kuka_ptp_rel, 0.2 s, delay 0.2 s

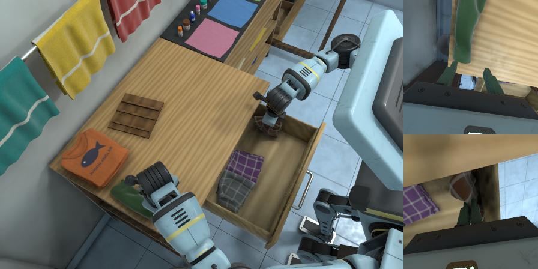R joints 102 39 -91 106 67 -91 69, 480 -199 735, 3 -17 -99, 0 -99 17, 4. L joints 118 39 -77 67 84 -98 26, 636 326 908, 1 -1 -100, -2 -100 1, 60. Torso joints 351. Base. Camera 402 492 1811, 24 -41 -88, -88 -48 -2

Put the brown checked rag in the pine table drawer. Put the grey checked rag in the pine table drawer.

R: PTP_REL {A1 -0.48, A2 -3.53, A3 -1.12, A4 -2.67, A5 -1.11, A6 -1.68, A7 1.21}
R: GRIP(4.7)
